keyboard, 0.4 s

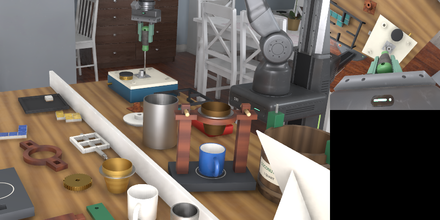R -64 387 1888, 0 100 0, -92 0 40, 33. Base. Camera 1403, 1 34 94, 100 -4 0

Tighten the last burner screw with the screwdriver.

> d1 w1 q50 x32
